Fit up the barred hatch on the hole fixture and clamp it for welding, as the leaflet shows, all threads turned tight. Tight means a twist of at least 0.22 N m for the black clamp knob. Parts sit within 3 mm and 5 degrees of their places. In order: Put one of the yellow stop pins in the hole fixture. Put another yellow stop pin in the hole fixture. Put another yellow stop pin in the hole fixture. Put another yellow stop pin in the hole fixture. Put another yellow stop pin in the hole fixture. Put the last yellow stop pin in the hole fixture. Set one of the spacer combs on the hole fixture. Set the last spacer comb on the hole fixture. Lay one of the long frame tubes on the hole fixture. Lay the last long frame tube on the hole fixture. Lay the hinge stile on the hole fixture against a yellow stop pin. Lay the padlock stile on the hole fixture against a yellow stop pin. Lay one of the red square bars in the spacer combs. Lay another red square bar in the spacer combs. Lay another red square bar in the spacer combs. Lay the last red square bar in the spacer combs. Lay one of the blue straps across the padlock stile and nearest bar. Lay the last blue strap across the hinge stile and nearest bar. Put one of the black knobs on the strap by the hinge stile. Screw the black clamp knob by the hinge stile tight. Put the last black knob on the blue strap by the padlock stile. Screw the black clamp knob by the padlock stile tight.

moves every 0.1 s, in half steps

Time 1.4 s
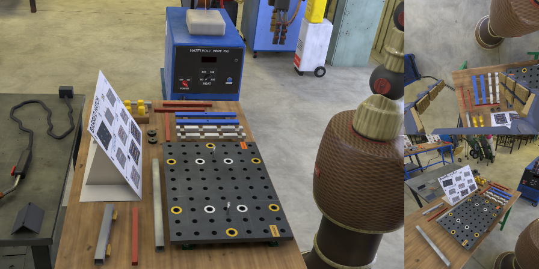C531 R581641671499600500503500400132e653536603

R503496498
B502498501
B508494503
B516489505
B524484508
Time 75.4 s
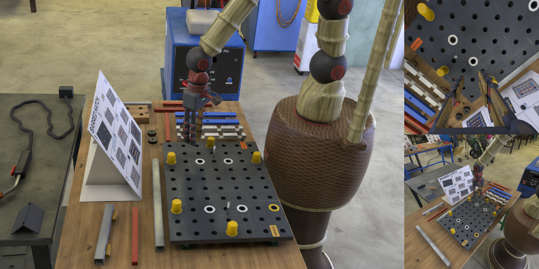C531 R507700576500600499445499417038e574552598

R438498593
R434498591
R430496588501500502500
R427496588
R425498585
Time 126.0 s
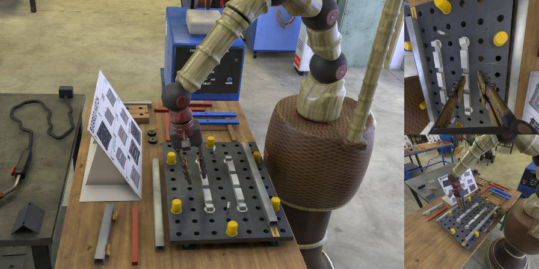C531 R509707528526596504404527488033e559569571

R401498482501500492500
R402498483500500493500
R407498483500500493500
R411500482501500494500
R424504485499500496500
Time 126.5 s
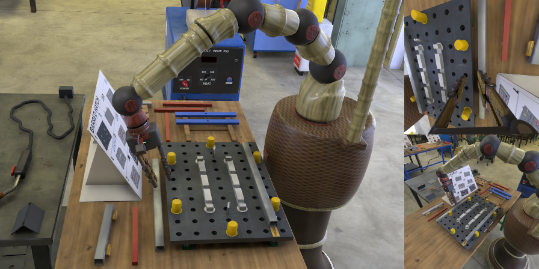C531 R482708522534594505407535488033e540589566

R440510488
R462510495499502498500
R487508499
hold
R504498502
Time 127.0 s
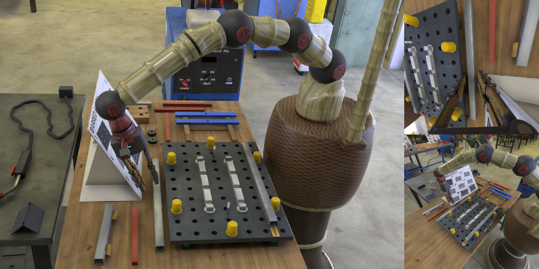C531 R475710521536593504408536488033e534599565

hold
R501498502
hold
R504498502
R505502504
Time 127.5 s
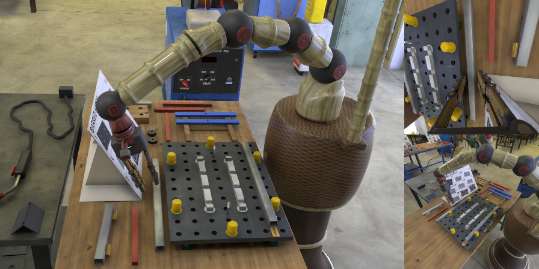C531 R475711521536593504407536488033e534600565

R510512503
R512526504500498500500
R515534504
R515534504
R515528504
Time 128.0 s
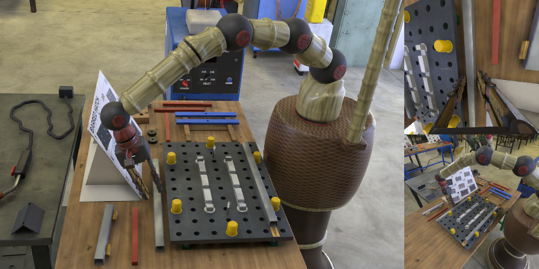C531 R478719521536593505408536488033e534602564

R513522505
R511518505
R510516503
R510512503
R507506503
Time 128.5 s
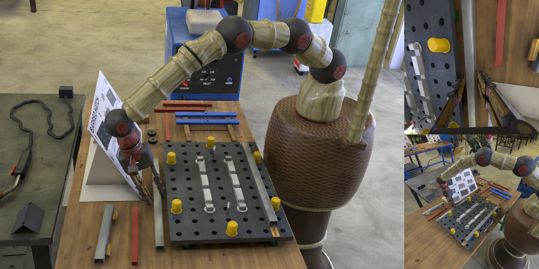C531 R480724521536593505408536488033e534604564

R504504502
hold
hold
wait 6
R500496503
R497496502
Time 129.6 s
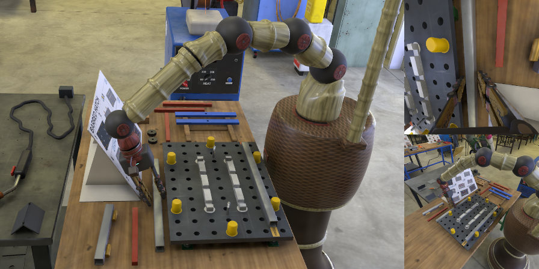C531 R480725521536593505408536488033e534604564

R490496503
R486496500500500503500
R491498501500500507500
R498500501498500514500
R504502502496500522500
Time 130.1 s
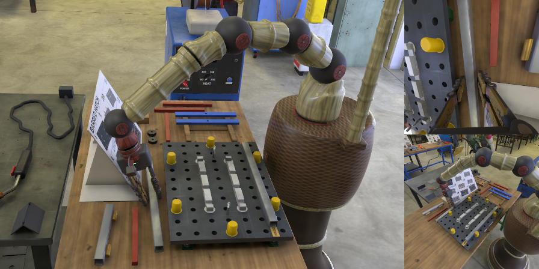C531 R477726521531595504406531487033e534603564

R507502503497500527500
R507504503496500530500
R507502503496500530500
R507500503497500527500
R505498504498500521500
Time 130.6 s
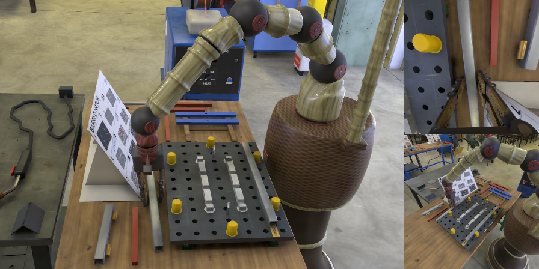C531 R479727521506600501401506487033e544590565

R504498502498500511500
R501496502499500506500
R501496502
hold
hold
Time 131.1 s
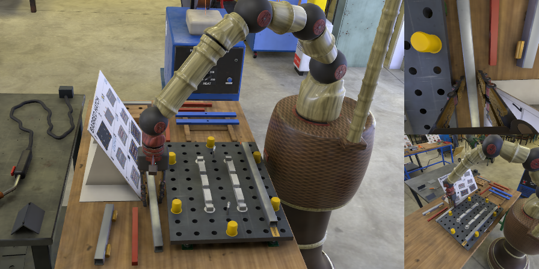C531 R479727521500600500401500487033e546588565

R501496502500500500467
R501496502
hold
hold
hold
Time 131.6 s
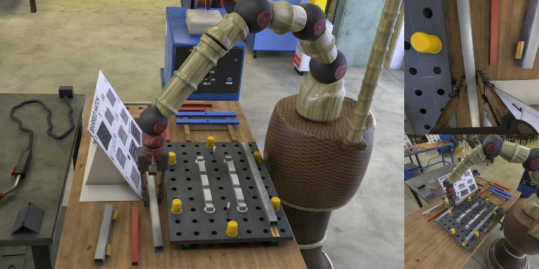C531 R479727521500600500401500487026e546588565

hold
hold
hold
hold
hold
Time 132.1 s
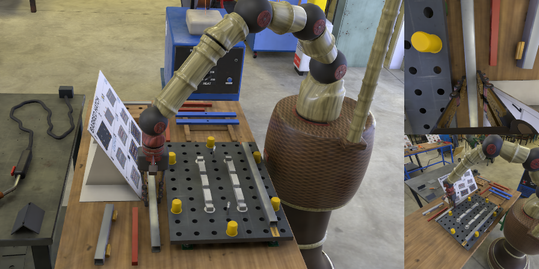C531 R479727521500600500401500486025e546588565

R502492503
R502484503
R504464502
R504438502
R508412504500500500500
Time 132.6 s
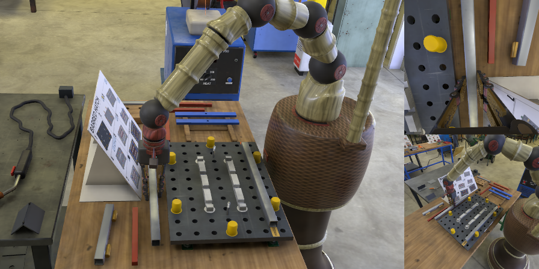C531 R479720522500600500401500487025e548583566

R517400510
R538408522504502499500
R559428534
R572458540506502498500
R574480543507502500500
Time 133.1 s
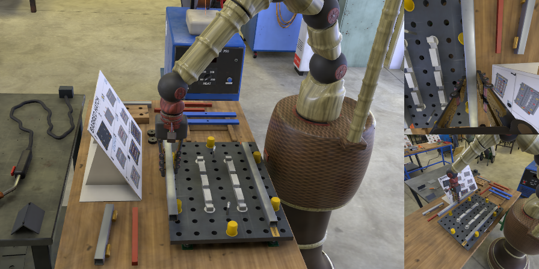C531 R493702529499600503401500489025e560567573

R563496537507502500500
R543500526504502499500
R522500514
R509500506
hold
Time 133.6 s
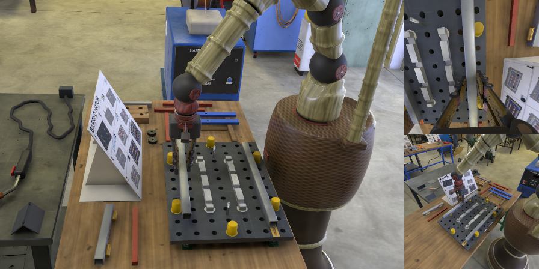C531 R501704533500600506401500490025e565563574

hold
R501492502500500500500
hold
hold
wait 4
R504496502
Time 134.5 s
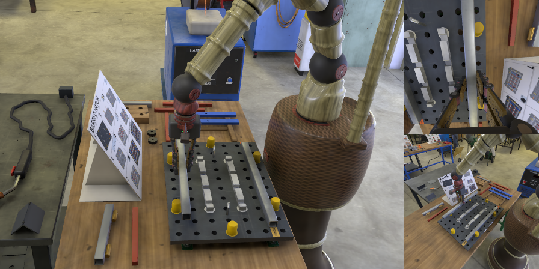C531 R500704533500600507401501490025e565563574

R505500504500498500500
R507508503498496501500
R507516503
R505520504
R502524503
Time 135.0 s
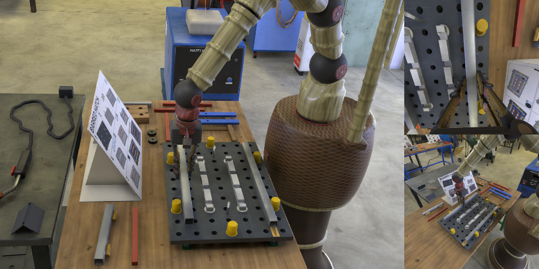C531 R501709534499600506401500488025e564565573

R501522502
R501520502
R498514501
R498506501
R500500503
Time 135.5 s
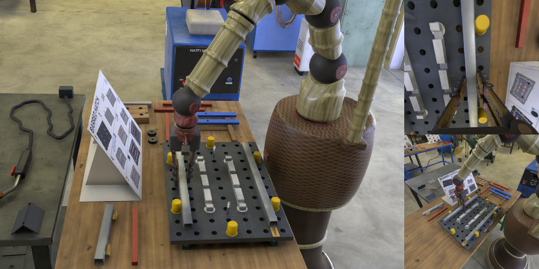C531 R501715533500600505401500488025e561569572

R500498503504500502500
hold
hold
hold
R500498503501500502512
hold
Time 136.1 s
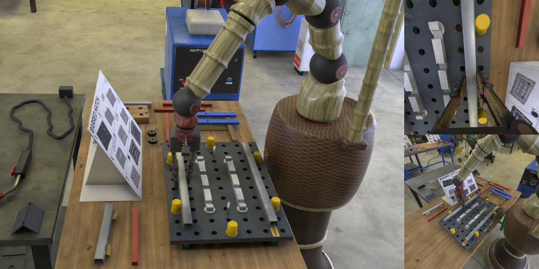C531 R501715533499600505401500488025e561569572

hold
hold
hold
hold
hold
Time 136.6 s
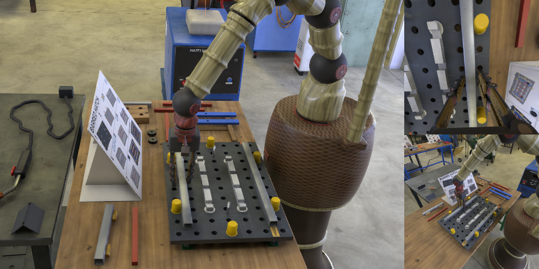C531 R500715533499600506401499488037e561569572

hold
R504494502
R504490502
R502480503
R502466503
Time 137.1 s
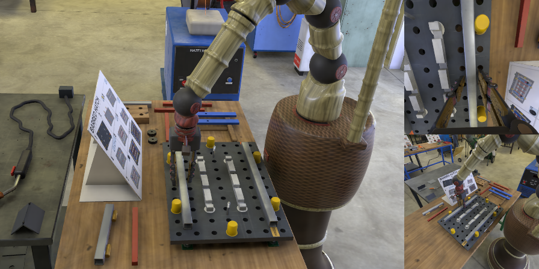C531 R501714533499600506401499488037e562568572

R491460494
R472468478499502498500
R450482460499502498509
R428488443497502500500
R421492436497504500500
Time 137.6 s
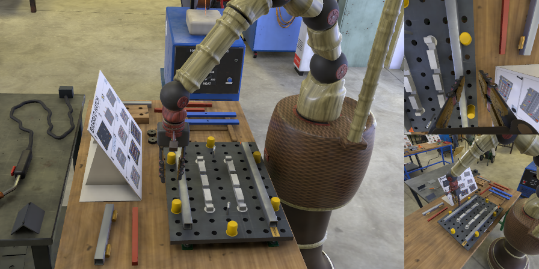C531 R490707525499600505401500489037e558571569

R419492434
R419494434496502501500
R418494433494504502500
R419498437
R422502438497502502500
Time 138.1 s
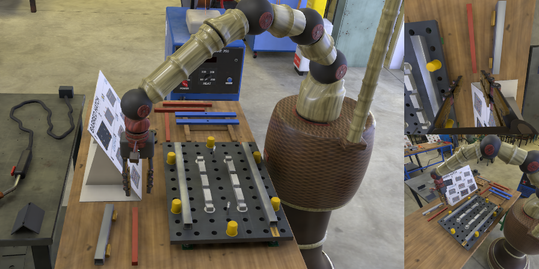C531 R467707506501600503400501492046e544590559

R427508442497502502500
R434512449497502502500
R444516456497502502500
R457526467497502502500
R471532479497502502500
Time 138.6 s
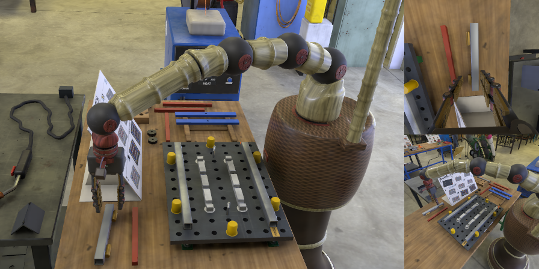C531 R450712492501600502400501494046e534618551

R487524492
R500510500
hold
hold
R505496507
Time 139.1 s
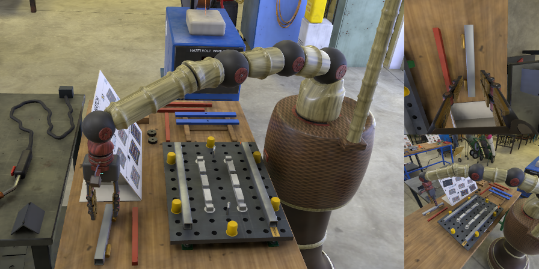C531 R448716490500600500400500494046e533624550

hold
hold
R506500505
R506508505
R506522505
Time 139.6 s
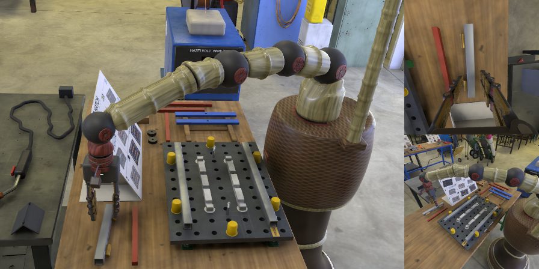C531 R448717490500600501400500494046e532625551

R506534505
R506538505
R505532504
R505518504
R505504504
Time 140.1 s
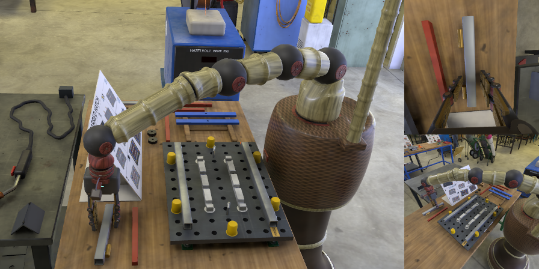C531 R448727490500600501400500494046e532631550

R506498505
hold
hold
R505494504498500501460
R506496505498500501460
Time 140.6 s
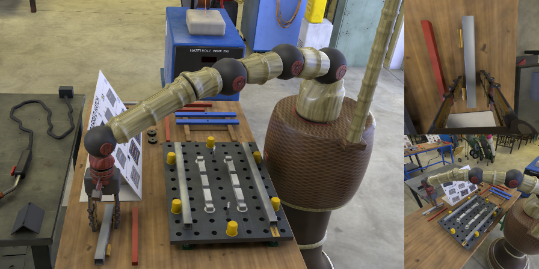C531 R448727490500600500400500494046e532631550

R506494505500500500460
hold
hold
R505496504500500500460
R505496504500500500462
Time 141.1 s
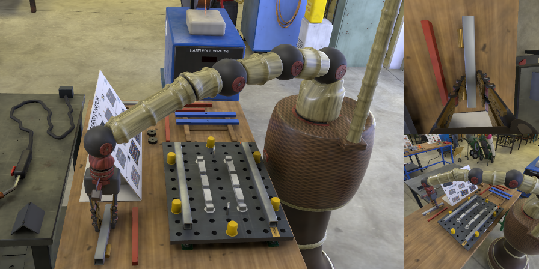C531 R448727490500600501400500494026e532631550

hold
hold
hold
hold
hold
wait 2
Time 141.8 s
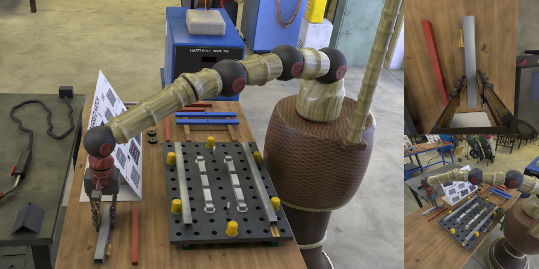C531 R448727490500600501400500494025e532632550

R507494507
R509494509
R509494509
hold
hold
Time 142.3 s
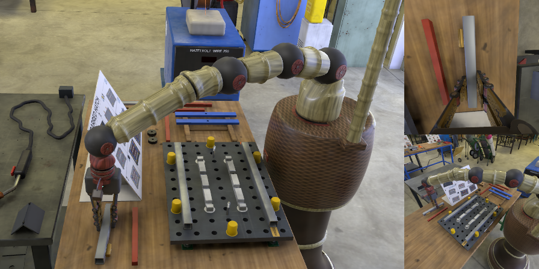C531 R449727491500600501400500494025e532630550

hold
R505488504
R505480504
R507460503498498501500
R510440503498494501500
R516428506497484500500
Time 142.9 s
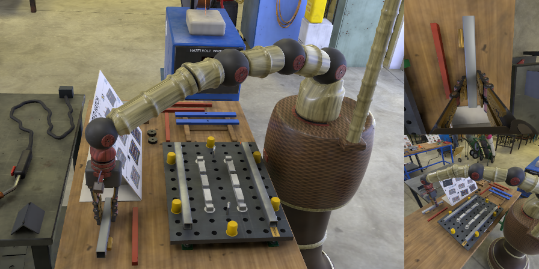C531 R449719490500600501400500491024e533623551

R525432504499474498500
R530446504500468500500
R531462502500464500500
R528470502499462498500
R528472502499462498500
